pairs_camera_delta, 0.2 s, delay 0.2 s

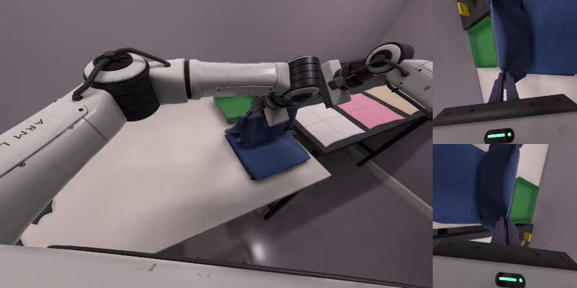R 304 -164 571, -34 12 93, -30 -95 1, 7. L 125 -107 523, -11 5 99, 30 95 -1, 8. Base. Head 5 50. Camera 1363, 0 -64 -77

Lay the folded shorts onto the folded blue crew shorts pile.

R: position x=+8 y=+28 z=+4 rotation rx=-2.2 ry=+0.2 rz=-0.7 grip=-2 | L: position x=+7 y=+28 z=+3 rotation rx=-1.9 ry=+0.7 rz=-0.6 grip=-1 | base forward=+0 left=+0 turn_left=+0.0
